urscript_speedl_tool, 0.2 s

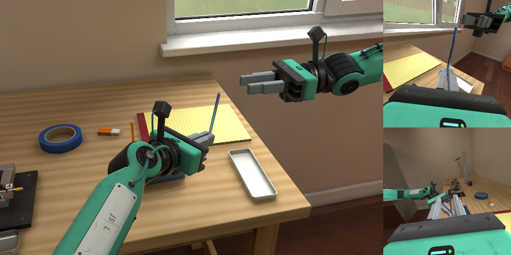R 119 325 694, -97 0 -25, -25 0 97, 30. L 33 436 665, 61 21 76, 77 6 -64, 4. Camera 582, 0 52 85, 100 -1 0

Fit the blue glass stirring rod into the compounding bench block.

speedl(in_tool([0.000, 0.000, 0.000, 0.00, 0.00, 0.00]), a=5) # right
rq_move(184) # right
speedl(in_tool([0.050, 0.018, 0.035, 0.18, 0.56, -0.18]), a=5) # left
rq_move(254) # left
